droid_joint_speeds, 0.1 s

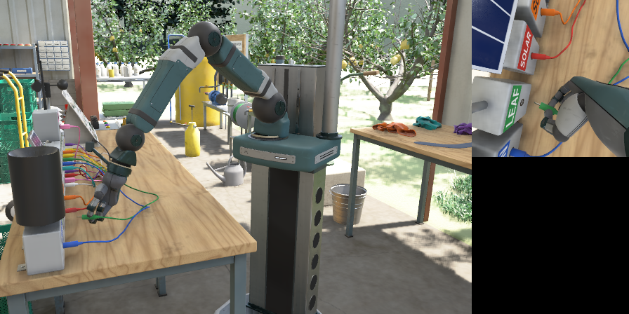R joints 15 45 98 13 139, 684 -155 49, 82 19 -53, -42 -43 -80, 0, tips 18 36 106, 18 57 108, 6 45 63. Torso joints 657. Base. Camera 1286 722 482, -79 -55 -25, -57 82 1

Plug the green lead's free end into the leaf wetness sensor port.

[0.03, 0.20, -0.25, 0.04, -0.02, 1.00, -0.001, -0.011, 0.010, 0.000, 0.000, 0.000, 0.000, 0.000, -0.009, 0.000, 0.000, 0.000, 0.00]
